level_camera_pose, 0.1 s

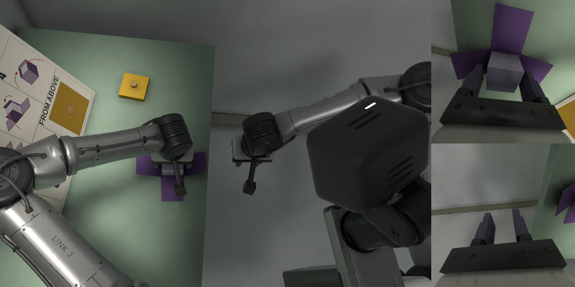R 170 897 288, 0 100 0, -100 0 -3, 36. L -18 911 283, 0 100 0, -100 0 -2, 70. Base. Camera 1740, 9 94 34, 100 -10 0
R543724322500600500400500497036 L495728321500600500400500498070 B500500500

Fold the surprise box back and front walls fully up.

R540725322 L495722321
